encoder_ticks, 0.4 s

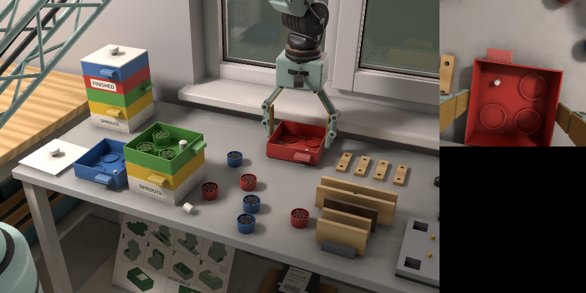R joints 25 49 89 0 41 -28, 816 -369 41, 1 -1 -100, -6 100 -1, 150. Torso joints 37. Base. Camera -321 -714 739, 76 39 -52, 44 -90 -3
2333,2603,3064,2046,2520,1726,150,37,0,0,2048

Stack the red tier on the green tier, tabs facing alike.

2333,2603,3064,2046,2520,1726,135,37,0,0,2048
